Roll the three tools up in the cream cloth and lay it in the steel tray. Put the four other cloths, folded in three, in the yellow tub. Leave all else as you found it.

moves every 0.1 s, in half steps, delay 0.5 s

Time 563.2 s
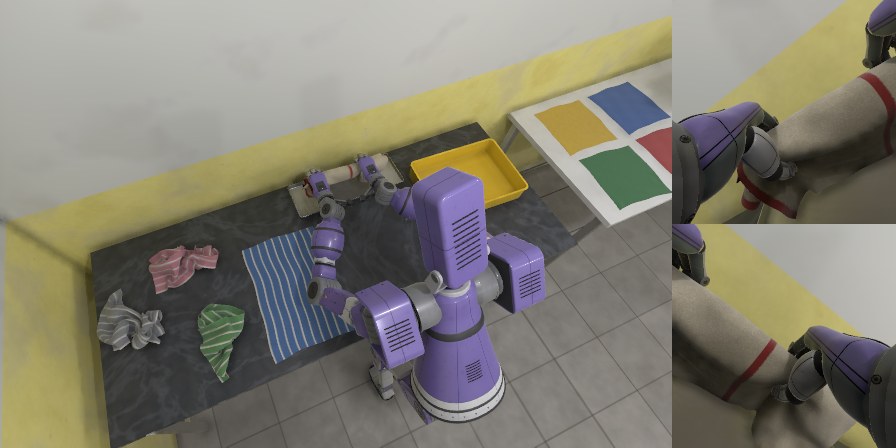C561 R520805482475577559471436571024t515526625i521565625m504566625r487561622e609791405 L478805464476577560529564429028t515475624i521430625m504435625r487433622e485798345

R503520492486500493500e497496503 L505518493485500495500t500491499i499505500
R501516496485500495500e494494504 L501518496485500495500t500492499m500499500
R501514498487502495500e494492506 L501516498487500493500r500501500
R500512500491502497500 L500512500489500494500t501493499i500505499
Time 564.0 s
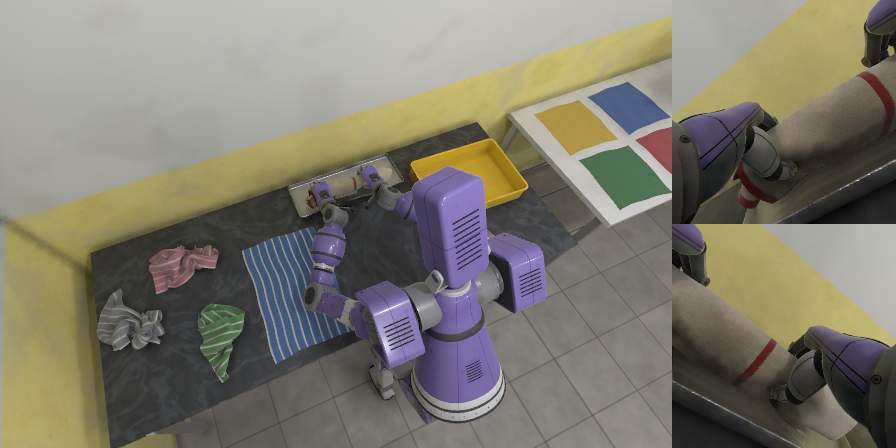C561 R524813473481587545467451581024t515526625i521565625m504566625r487561622e612791405 L481813456482587545533549419028t515475625i521429626m504435625r487433622e483798342

Lt501487498i500509499m500502500r501504499
Lt501486497m500502499
Lt501488498
Lt501490498i499507499
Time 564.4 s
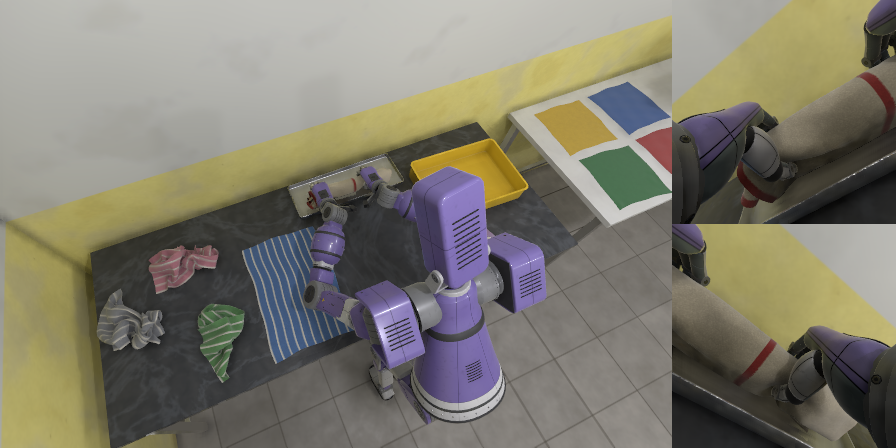C561 R524815473483589542466455582024t515526625i521565625m504566625r487561622e611790406 L481815456483589542533546418030t515476624i521429625m504434625r487432623e483797343

Lt501493499i499505499m500499501
Lt501495499
Li500504499
Lt500496499m500499500
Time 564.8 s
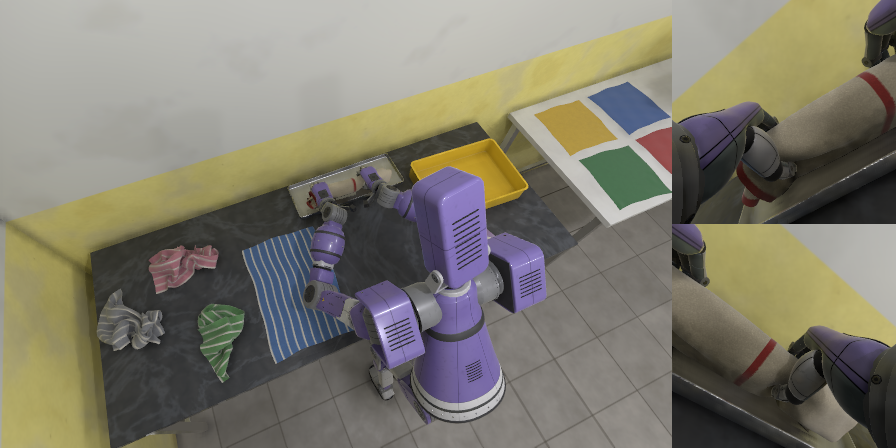C561 R524815473483589542467455583024t515526625i521565625m504566625r487561622e611790406 L481815456483589542534545417027t515475624i522430626m504435624r488434622e482797343

Li500502500
Lt500496500
hold
hold
